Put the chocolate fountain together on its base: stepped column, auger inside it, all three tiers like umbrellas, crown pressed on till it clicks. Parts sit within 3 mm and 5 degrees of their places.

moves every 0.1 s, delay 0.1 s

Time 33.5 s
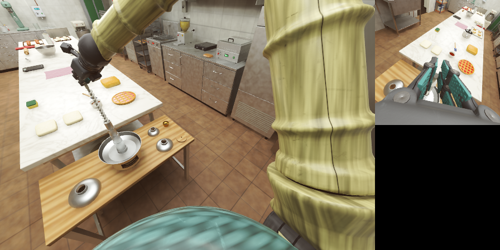C544 R391566387428556541550500587011e535477332

R501548501
R499550500
R499551499
R500551499
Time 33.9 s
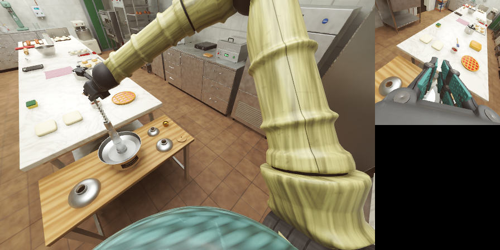C544 R391587387428556541549501587011e538495351

R500549499e499544529
R500545499e498540524
R500536499e499532518
R500527499
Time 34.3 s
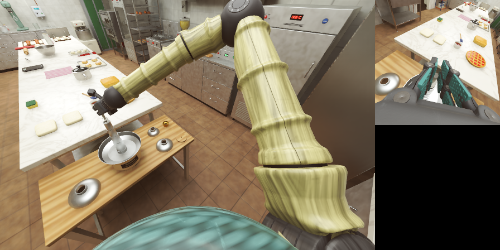C544 R391607387428556541549501587011e538515364

R500519499
R501515499
R500512499
R500510499
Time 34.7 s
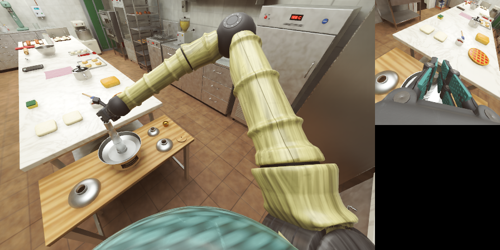C544 R391615387428556541549501587011e537524368

R500505500
R500501500
hold
hold
hold
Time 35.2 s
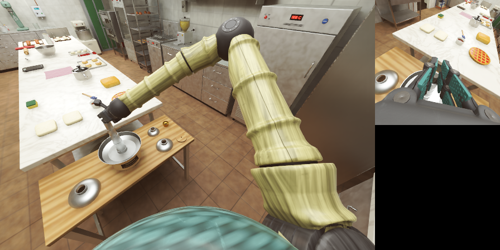C544 R391617387428556541549501587011e537526369

hold
R500501500
hold
hold
R500500500500500500540
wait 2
